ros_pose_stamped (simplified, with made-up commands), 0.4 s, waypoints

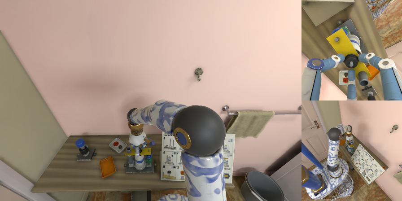R 413 213 184, 0 0 -100, -49 87 0, 35, tips 0 -26 147, 22 12 147, -22 12 147. Base. Camera 29 150 776, 83 -1 -55, -2 -100 0
pose: {position: {x: 0.4134, y: 0.2128, z: 0.1843}, orientation: {x: -0.253, y: 0.967, z: 0.000, w: 0.000}}
gripper: {position: 0.0350}
thumb: {thumb_x: 0.0000, thumb_y: -0.0257, thumb_z: 0.1472}
index: {index_x: 0.0219, index_y: 0.0125, index_z: 0.1465}
middle: {middle_x: -0.0224, middle_y: 0.0124, middle_z: 0.1468}
base: {forward: 0.0000, left: 0.0000, turn_left: 0.000}

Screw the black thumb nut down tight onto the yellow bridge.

pose: {position: {x: 0.4137, y: 0.2124, z: 0.1833}, orientation: {x: -0.653, y: 0.757, z: 0.000, w: 0.000}}
gripper: {position: 0.0353}
index: {index_x: 0.0216, index_y: 0.0125, index_z: 0.1466}
middle: {middle_x: -0.0225, middle_y: 0.0124, middle_z: 0.1468}
